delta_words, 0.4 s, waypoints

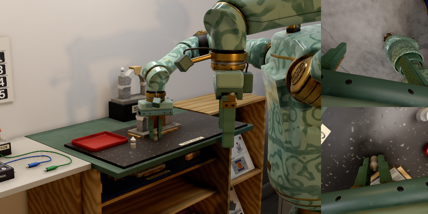R -19 442 1449, -1 100 0, -96 -1 -28, 16. L 124 239 808, 0 100 0, 8 0 100, 110. Base. Camera 468, 0 23 97, 100 0 0

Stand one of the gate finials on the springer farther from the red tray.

R up 6 close 7 L right 0 B500500500
